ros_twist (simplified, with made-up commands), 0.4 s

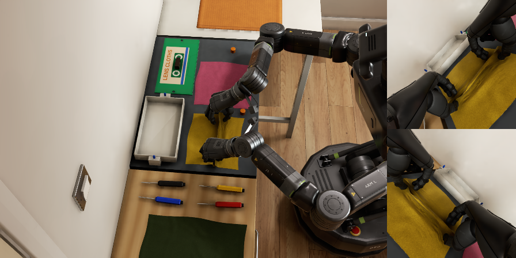R 629 -136 17, 11 0 -99, 99 -5 11, 26, tips 15 22 124, 24 62 125, 6 63 125, -10 40 66, -21 39 59. L 674 15 16, 8 -5 -100, -84 54 -10, 15, tips 15 -31 124, 24 -60 126, 6 -62 125, -10 -40 66, -21 -39 60. Base. Camera 827 790 1399, -6 -55 -84, -99 17 -4

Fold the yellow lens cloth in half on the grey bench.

right_twist: {linear: {x: -0.014, y: 0.001, z: -0.003}, angular: {x: 0.00, y: 0.00, z: 0.00}}
right_gripper: {position: 0.024}
right_thumb: {thumb_x: 0.000, thumb_y: 0.000, thumb_z: 0.000}
right_index: {index_x: 0.000, index_y: -0.016, index_z: 0.000}
right_middle: {middle_x: 0.000, middle_y: -0.015, middle_z: 0.000}
right_ring: {ring_x: 0.000, ring_y: 0.000, ring_z: 0.000}
right_little: {little_x: 0.000, little_y: 0.000, little_z: 0.000}
left_twist: {linear: {x: -0.012, y: 0.008, z: -0.001}, angular: {x: 0.00, y: -0.01, z: 0.00}}
left_gripper: {position: 0.000}
left_thumb: {thumb_x: 0.000, thumb_y: -0.016, thumb_z: -0.001}
left_index: {index_x: 0.000, index_y: 0.019, index_z: -0.002}
left_middle: {middle_x: 0.000, middle_y: 0.015, middle_z: 0.000}
left_ring: {ring_x: 0.000, ring_y: 0.000, ring_z: 0.000}
left_little: {little_x: 0.000, little_y: 0.000, little_z: 0.000}
cmd_vel: {linear: {x: 0.000, y: 0.000}, angular: {z: 0.000}}
